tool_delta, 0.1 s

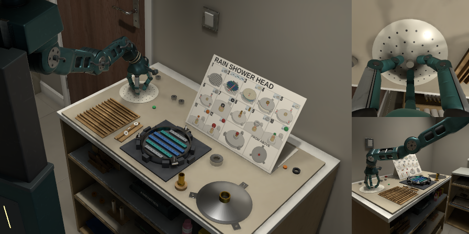R -130 1140 1680, 0 100 0, -90 0 -43, 33, tips 0 -25 153, 21 12 153, -21 12 153. Base. Camera 1171, 2 61 79, 100 -3 0

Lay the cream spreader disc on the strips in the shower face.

R500500500500500500491t500506500i495497500m505497500 B500500500
